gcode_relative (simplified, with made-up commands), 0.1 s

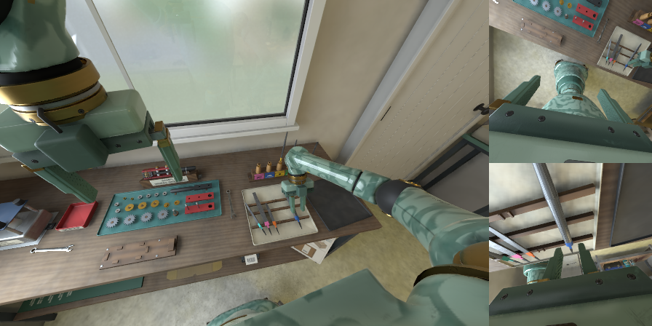R 387 -322 752, -50 5 -87, -12 -99 2, 30. L 339 86 1156, 1 -1 -100, 0 -100 1, 110. Base. Camera 152 -24 1350, 65 -21 -73, -30 -95 0

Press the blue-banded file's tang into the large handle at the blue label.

T1 G91 G1 X-0.4 Y0.0 Z0.3 A0.0 B0.2 C0.0 S30.3
